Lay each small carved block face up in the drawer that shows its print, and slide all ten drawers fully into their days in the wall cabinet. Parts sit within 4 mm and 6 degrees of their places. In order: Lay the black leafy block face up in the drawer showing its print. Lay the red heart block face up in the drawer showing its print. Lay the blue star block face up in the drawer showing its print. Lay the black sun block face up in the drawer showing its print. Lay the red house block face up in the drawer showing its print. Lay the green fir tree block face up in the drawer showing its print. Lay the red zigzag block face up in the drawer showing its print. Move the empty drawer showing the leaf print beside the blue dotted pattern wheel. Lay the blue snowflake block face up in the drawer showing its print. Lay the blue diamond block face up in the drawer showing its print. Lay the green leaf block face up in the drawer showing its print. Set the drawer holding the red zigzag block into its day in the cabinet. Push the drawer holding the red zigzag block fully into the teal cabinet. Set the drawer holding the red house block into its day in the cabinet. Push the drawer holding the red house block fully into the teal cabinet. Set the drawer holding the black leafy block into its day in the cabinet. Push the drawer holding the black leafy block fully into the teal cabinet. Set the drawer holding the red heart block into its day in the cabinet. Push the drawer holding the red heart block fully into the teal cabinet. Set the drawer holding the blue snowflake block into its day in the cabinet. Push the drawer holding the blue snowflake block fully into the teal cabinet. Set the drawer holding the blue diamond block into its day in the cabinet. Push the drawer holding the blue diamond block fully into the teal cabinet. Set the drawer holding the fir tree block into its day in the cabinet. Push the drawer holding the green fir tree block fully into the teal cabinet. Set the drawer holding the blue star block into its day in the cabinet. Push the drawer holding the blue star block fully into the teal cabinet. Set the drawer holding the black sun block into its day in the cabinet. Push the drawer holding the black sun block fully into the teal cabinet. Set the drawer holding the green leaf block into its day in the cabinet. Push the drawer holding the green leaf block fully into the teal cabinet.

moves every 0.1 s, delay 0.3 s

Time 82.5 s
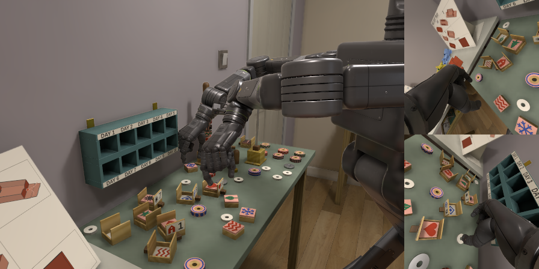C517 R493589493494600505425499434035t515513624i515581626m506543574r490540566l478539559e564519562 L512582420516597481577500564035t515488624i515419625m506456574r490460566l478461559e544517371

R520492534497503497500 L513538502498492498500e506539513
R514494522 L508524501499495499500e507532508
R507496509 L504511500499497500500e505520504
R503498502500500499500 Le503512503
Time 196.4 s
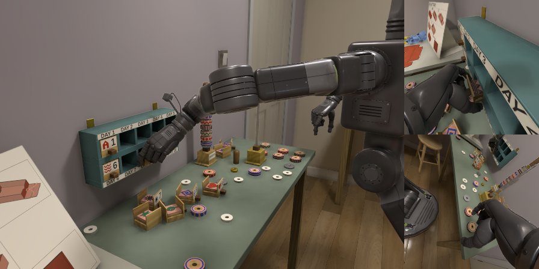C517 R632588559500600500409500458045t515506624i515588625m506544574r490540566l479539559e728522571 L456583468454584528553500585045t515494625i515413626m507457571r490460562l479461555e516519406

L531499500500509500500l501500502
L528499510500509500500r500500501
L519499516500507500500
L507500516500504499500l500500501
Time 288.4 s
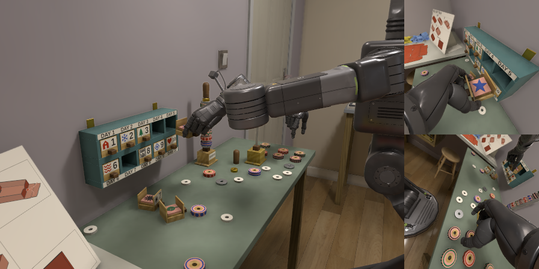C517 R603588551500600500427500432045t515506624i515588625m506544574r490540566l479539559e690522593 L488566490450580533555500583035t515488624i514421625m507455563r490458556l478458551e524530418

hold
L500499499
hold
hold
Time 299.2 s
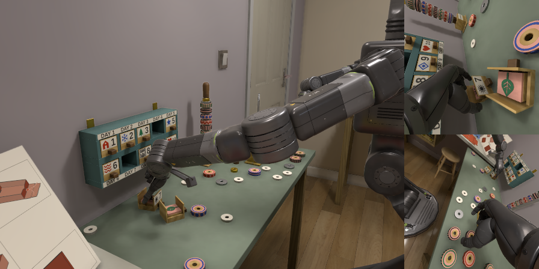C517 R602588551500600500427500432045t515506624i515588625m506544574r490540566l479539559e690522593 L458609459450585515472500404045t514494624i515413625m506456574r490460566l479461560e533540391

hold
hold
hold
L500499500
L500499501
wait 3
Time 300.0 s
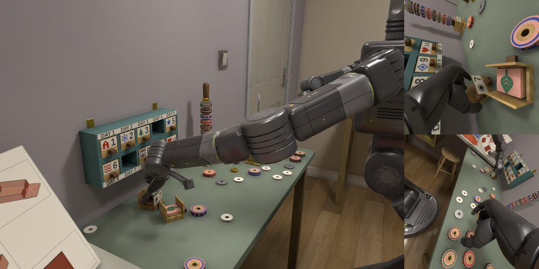C517 R602588551500600500427500432045t515506624i515588625m506544574r490540566l479539559e690522593 L457609459449585516470500405045t514494624i515413625m506456574r490460566l479461560e533540391

L498505501
L494511503
L492516505
L490515504
L492512503
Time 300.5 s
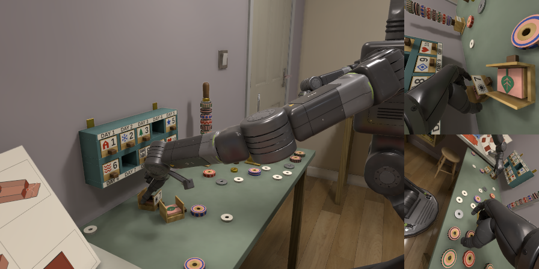C517 R603588551500600500427500432045t515506624i515588625m506544574r490540566l479539559e690522593 L457611460449585516470500405045t514494624i515413625m506456574r490460566l479461560e532542394

L495507501
L499504501
hold
L501499500
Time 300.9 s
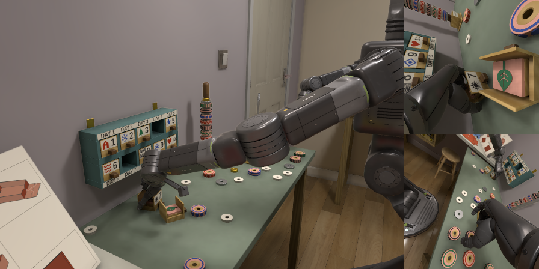C517 R602588551500600500427500432045t515506624i515588625m506544574r490540566l479539559e690522593 L453616461450585516470500405045t514494624i515413625m506456574r490460566l479461560e532546401

hold
hold
Lt500495500i500506500
Lt500489500i500512500
Lt500489500
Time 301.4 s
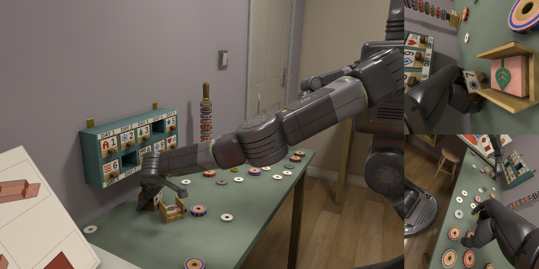C517 R602588551500600500427500432045t515506624i515588625m506544574r490540566l479539559e690522593 L453617461449585516470500405045t514494624i515413625m506456574r490460566l479461560e532546402

Lt500501500i500501500
Lt501493499i501508499m500500499r500500499l500500499
Lt502484498i502517498m500500497r500500497l501500497
Lt502477497i503522496
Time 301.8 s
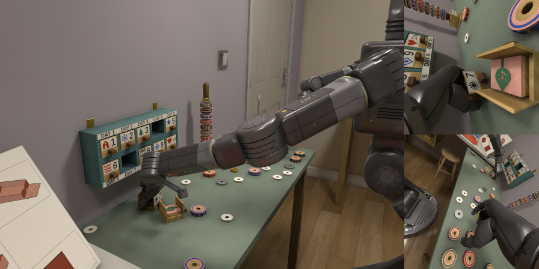C517 R602588551500600500427500432045t515506624i515588625m506544574r490540566l479539559e690522593 L453617461449585516470500405036t514489625i514419625m506456574r490460566l479461560e532546402

Lm500500497r500500497l501499497
L502494496t501475496i502524495m500500497r500500497l501500498
L506485489500501500500m500500497l500500498
L514480496500505500500m500500497r500500497l500500498
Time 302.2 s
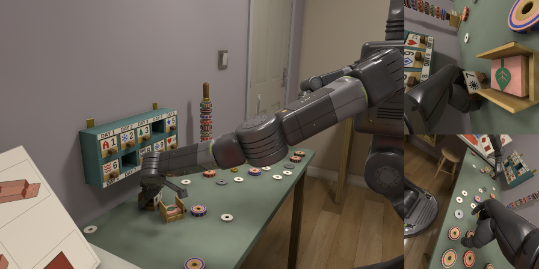C517 R602588551500600500427500432045t515506624i515588625m506544574r490540566l479539559e690522593 L453617461449585516470500405035t515488624i516421625m506456571r490460563l479461557e532546402

L525482516500512500500
L532492535500516500500m500500497r500500497l500499498e498495501
L532503541500516500500e496501512
L524512534500513500500m500500497r499499498l500499498
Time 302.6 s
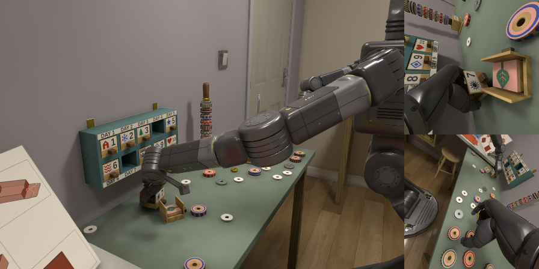C517 R602588551500600500427500432045t515506624i515588625m506544574r490540566l479539559e690522593 L458611462451585520463500407034t515488624i515421625m506456567r491460560l479460554e533543395

L513517518
L504515504
L500507499m500499498r500499499l500499499
hold
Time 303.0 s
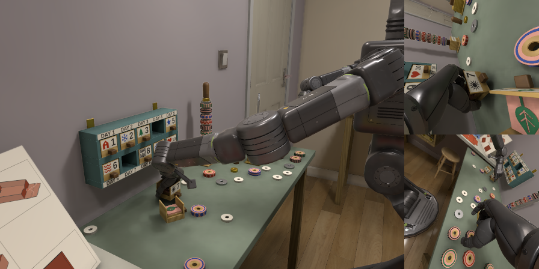C517 R602588552500600500427500432045t515506624i515588625m506544574r490540566l479539559e690522593 L468615475455585528448500415034t515488624i515421625m507456564r490459557l479459552e532545400

hold
Lr500498499
Lt501481497i502518497r500499499
Lt500494500i500506500r499500500
Lt500501500i500499500r500501501
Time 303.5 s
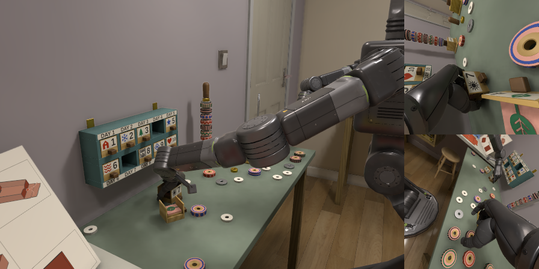C517 R602588551500600500427500432045t515506624i515588625m506544574r490540566l479539559e690522593 L468617475455585528448500415036t515488624i515421625m507455562r490457556l478458551e532546401

Lt500501500i500499500
Lt500502500i500498500
Lt500502500i500498500
Lt500505500i500494500m500501502r500501501l500501501
Lt500504500m500501506r500501502
Lt500502500m500501509r500501506l501502505
Lm500501507l500501504
L501498499m500500505
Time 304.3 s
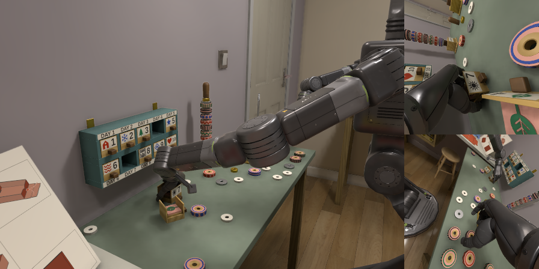C517 R602588551500600500427500432045t515506624i515588625m506544574r490540566l479539559e690522593 L468617475455585528448500415044t514494624i514414625m507456565r490459558l478459552e532546401

L506488496500499499500m500500503r500500502l501501503
L512478493499496499500r500500502l501501503
L513474493498490497500r500500502
L512477495498485495500m500500501r500500502l500500502
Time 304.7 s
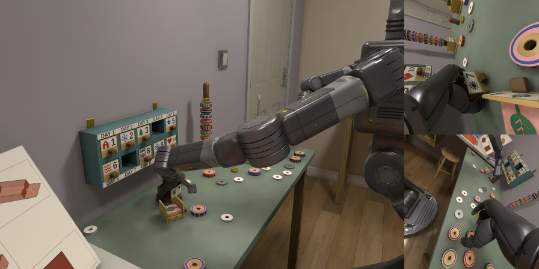C517 R602588551500600500427500432045t515506624i515588625m506544574r490540566l479539559e690522593 L469616474455585528448500414044t514494624i514413625m507457573r490460563l478460556e532545399

L509480497498482494500
L508483497498481494500e498476487
L506485498499481494500e498476490
L506486498499481494500
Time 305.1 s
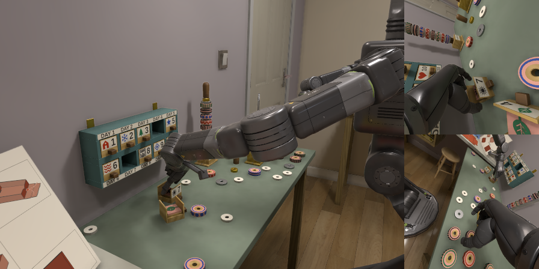C517 R603588551500600500427500432045t515506624i515588625m506544574r490540566l479539559e690522593 L473607471456588517465500406044t514494624i514413625m506457574r490460566l479461559e533537389

L505488498500481493500
L504490498500481493500
L503492498500481493500
L503493499501481494500
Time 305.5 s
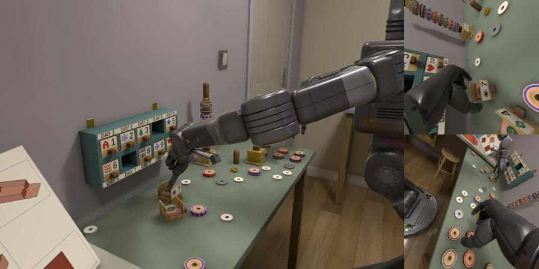C517 R603588551500600500427500432045t515506624i515588625m506544574r490540566l479539559e690522593 L476602470460592504490500400044t514494624i514413625m506457574r490460566l479461559e532528386

L502495499501480494500
L502496500501480493500
L501497500502480493500
L501498500502481494500
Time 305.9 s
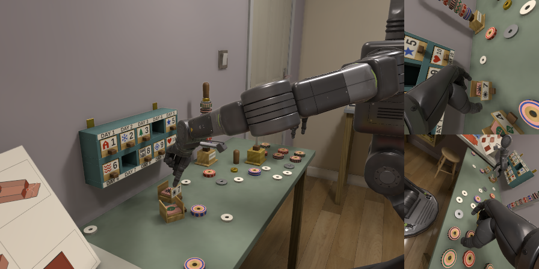C517 R603588551500600500427500432045t515506624i515588625m506544574r490540566l479539559e690522593 L477599469468595495517500401044t514494624i514413625m506457574r490460566l479461559e531525386

L501499499503481494500
L500500499503481494500
L500501499503481494500
L500501500504481495500e498501504
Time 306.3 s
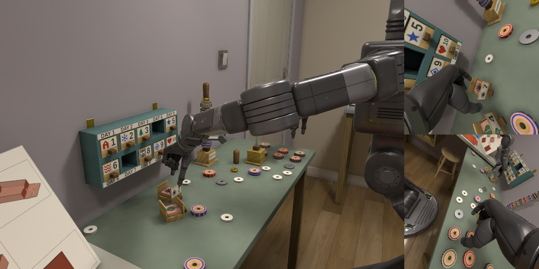C517 R603588551500600500427500432045t515506624i515588625m506544574r490540566l479539559e690522593 L478599469479597490542500409044t514494624i514413625m506457574r490460566l479461559e531525386

L500501500504481495500
L500501499504481496500
L500501499505481496500
L500502498505481496500
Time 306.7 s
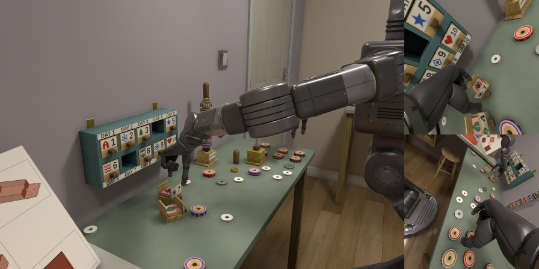C517 R603588551500600500427500432045t515506624i515588625m506544574r490540566l479539559e690522593 L478600469489599491565500424044t514494624i514413625m506457574r490460566l479461559e531526387

L500501499505481496500
L500501499505481496500
L500502499506481497500
L500502499506481498500
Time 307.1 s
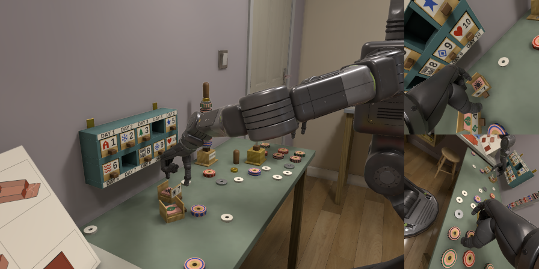C517 R603588551500600500427500432045t515506624i515588625m506544574r490540566l479539559e690522593 L478601468497600496583500443044t514494624i514413625m506457574r490460566l479461559e531529388

L501502499506481498500
L501501499506481498500
L501501498506481498500
L501502498506481499500e500503502
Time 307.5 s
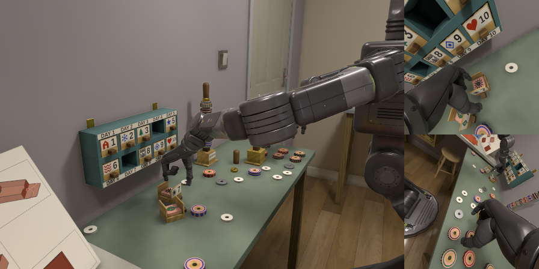C517 R603588551500600500427500432045t515506624i515588625m506544574r490540566l479539559e690522593 L478602468501600504595501467044t514494624i514413625m506457574r490460566l479461559e531531388

L501502498506481500500
L501502499506481500500
L501502499506481500500
L501502499506481500500
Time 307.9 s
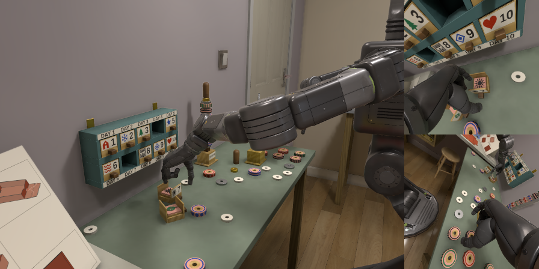C517 R603588551500600500427500432045t515506624i515588625m506544574r490540566l479539559e690522593 L478602468500599513600501494044t514494624i514413625m506457574r490460566l479461559e532533389

L501502499506481501500
L502501499507481502500
L502502498506481502500
L502502499506481502500e499506507
